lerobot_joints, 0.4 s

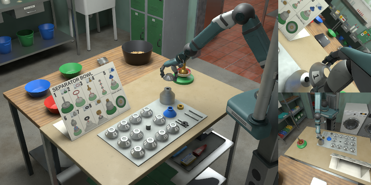R joints -29 29 112 1 -1, 545 290 175, 1 0 -100, 86 50 1, 69, tips 15 4 124, 24 88 125, 7 88 125. Torso joints 755. Base. Camera -883 1121 1158, 76 -34 -55, -41 -91 0
{"j1.pos": -29.4, "j2.pos": 29.3, "j3.pos": 112.0, "j4.pos": 1.1, "j5.pos": -1.0, "grip.pos": 71, "thumb_x.pos": 15.3, "thumb_y.pos": 4.2, "thumb_z.pos": 124.4, "index_x.pos": 24.0, "index_y.pos": 87.6, "index_z.pos": 125.2, "middle_x.pos": 6.7, "middle_y.pos": 88.1, "middle_z.pos": 125.3, "t1.pos": 754.7, "forward.pos": 0.0, "left.pos": 0.0, "turn_left.pos": 0.0}

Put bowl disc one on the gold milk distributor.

{"j1.pos": -19.9, "j2.pos": 30.5, "j3.pos": 106.2, "j4.pos": 5.6, "j5.pos": -1.9, "grip.pos": 56, "thumb_x.pos": 15.8, "thumb_y.pos": 8.7, "thumb_z.pos": 124.6, "index_x.pos": 23.8, "index_y.pos": 85.7, "index_z.pos": 125.3, "middle_x.pos": 6.6, "middle_y.pos": 85.9, "middle_z.pos": 125.2, "t1.pos": 754.6, "forward.pos": 0.2, "left.pos": 0.0, "turn_left.pos": 0.0}
